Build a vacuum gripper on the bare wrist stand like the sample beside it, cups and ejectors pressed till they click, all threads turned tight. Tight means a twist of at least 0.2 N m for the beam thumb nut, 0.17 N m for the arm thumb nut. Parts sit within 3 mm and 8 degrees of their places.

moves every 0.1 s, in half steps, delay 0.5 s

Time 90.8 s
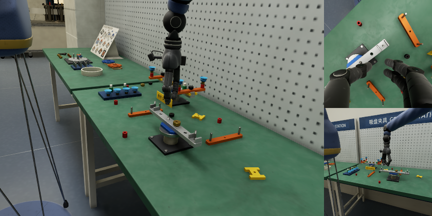C522 R509574467500600499515501599031t500473676i515527678m485526678e512457362

R470480617501452499500e513452623
R470480617501452499500e506466619
R467482617500452500500e500484619
R469480618500452500500e494490619
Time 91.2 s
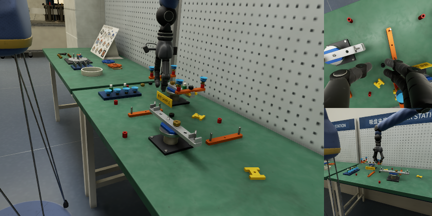C522 R502571492500600499477501597031t500473676i515527678m485526678e522454390

R469480618501450501500e489488613
R469482618503450500500e483488610
R467482619501452499500e479490611
R467486619501452499500e473490611
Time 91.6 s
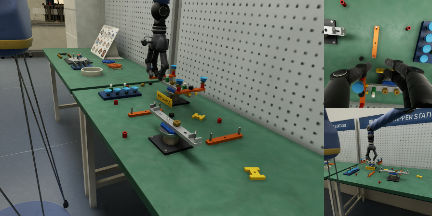C522 R496568518500600499444501583031t500473676i515527678m485526678e525446418

R467492619500450500500e468492611
R469494618501450499500e461494612
R469500618501452499500e455494612
R472524610501456499500e446480612
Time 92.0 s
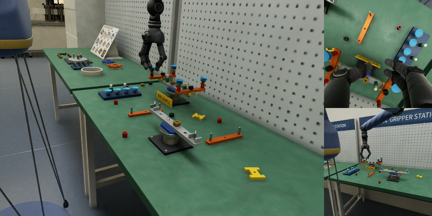C522 R490564544500600499417500556031t500473676i515527678m485526678e522443445

R474550600501458499500e444498609
R477570589501462499500e453532589
R478586579503466500500
R483586569503472500500e462574567
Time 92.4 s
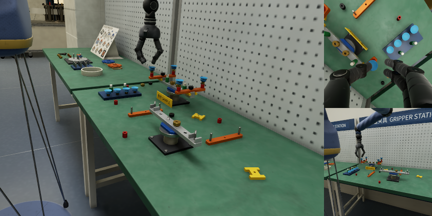C522 R483563570500600499402500521031t500473676i515527678m485526678e514440471

R484580562501474499500e460570563
R486564549503478497500
R488548536503484497500
R494532520
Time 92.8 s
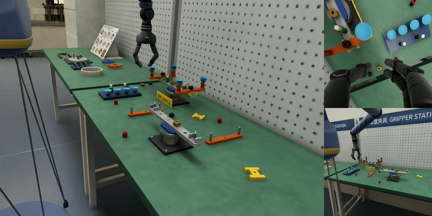C522 R478575592500600499400499490031t500473676i515527678m485526678e502440495

R497522506
R500514497
R500510497
R499504499
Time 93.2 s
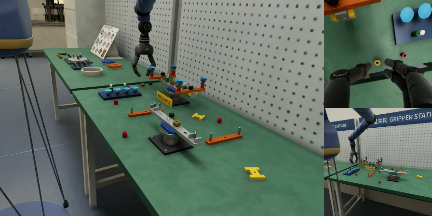C522 R475591605500600499404499472031t500473676i515527678m485526678e493453509

R499502499
hold
hold
hold
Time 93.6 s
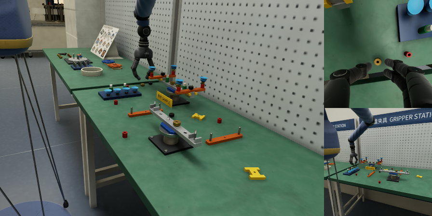C522 R475596606500600500405500470031t500473676i515527678m485526678e491458512

hold
hold
hold
R497498497
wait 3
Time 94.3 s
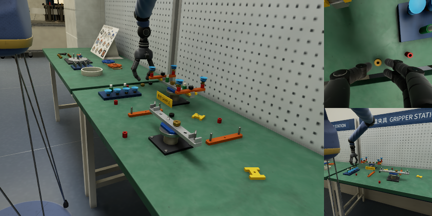C522 R475597606500600500404500470031t500473676i515527678m485526678e491458512

R500512503
R501528504
R500534503
R497530503
R497522503
R499514501
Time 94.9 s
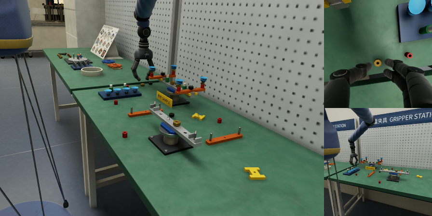C522 R475597606500600500404500470031t500473676i515527678m485526678e491458512

R499508499
R497502497500498500500
R499500499
hold
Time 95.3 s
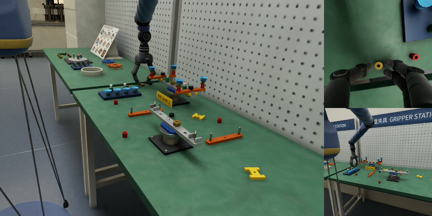C522 R475604607500600500404500470031t500473676i515527678m485526678e490464513

hold
hold
Rt500504500i500495500m500496500
R497498500
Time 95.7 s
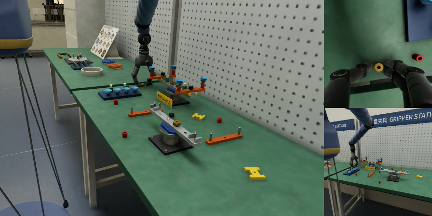C522 R475606607500600500405500470031t500473676i515527678m485526678e489465513

Rt500504500i500495500m500496500
Rt500504500i500495500m500496500
Rt500504500i500495500m500496500
Rt500504500i500495500m500496500
Rt500504500i500495500m500495500
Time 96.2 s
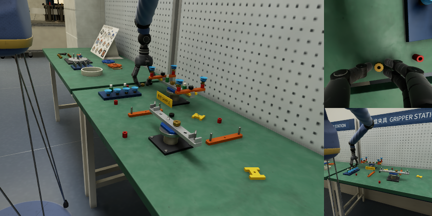C522 R475607607500600500405500470027t500475676i515525678m485525678e489465513

Rt500501500i500499500m500499500
R499498501t500504499i500497499m500498499
Rt500508497i500494498m500495498
Rt500510496i500493497m500493497
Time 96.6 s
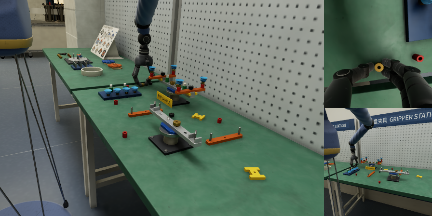C522 R475607607500600500405500470018t500479676i515519678m485520678e489465513

Rt500509496i500493497
Rt500509497i500492497m500492498
hold
hold
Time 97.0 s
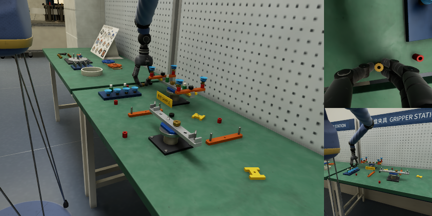C522 R475607607500600500405500470016t500480677i515518679m485519678e489465514

R497472497
R499446490500498500500
R504426472500488500500e525440477
R508414454500478500500e532422461
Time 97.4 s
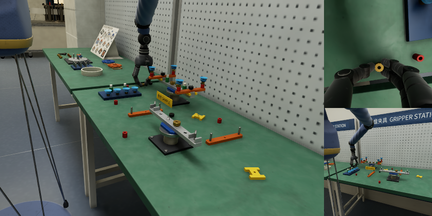C522 R475607607500600500405500470014t500481676i515517678m485519678e489466514

R511404437500472500500
R512398428499470501500
R513396427499468501500
R515398425499466501500
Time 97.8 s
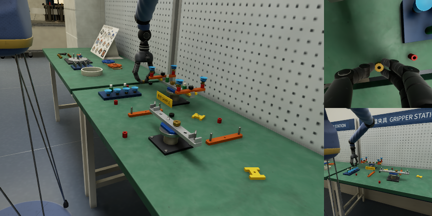C522 R476599605500600500405500468014t500481676i515517678m485518678e491462512

R516414416497462500500e529416423
R518434403497458500500e526426420
R520464390496452501500e530444410
R524488380497446503500e532462406
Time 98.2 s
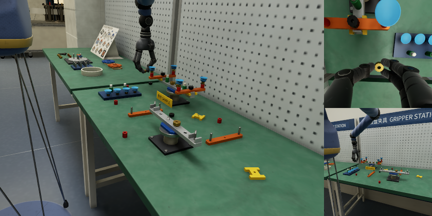C522 R478579592501600501414501449014t500481676i515517678m485518678e499443500

R526504376499446501500e531474405
R526508376497446500500e526478406
R521510377497446500500e523482406
R523508379497446500500e521482403
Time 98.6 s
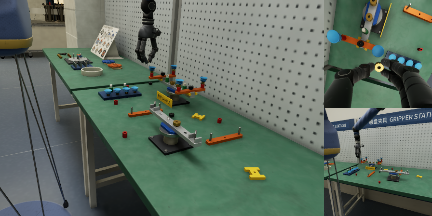C522 R483562572501600501433501426014t500481676i515517678m485518678e506424482

R523510379497446500500e518482400
R524510378497446500500e514488401
R524510378497448500500e511490396
R523510379499448501500e505492395
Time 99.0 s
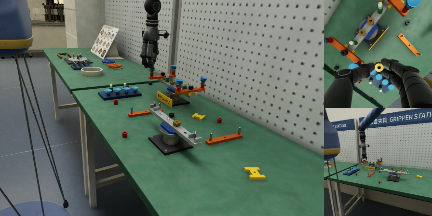C522 R489564545501600501469501405014t500481676i515517678m485518678e513416461

R523510379499446501500e501490394
R523510379497446500500
R523510379499446499500
R523510379499446499500e490502385
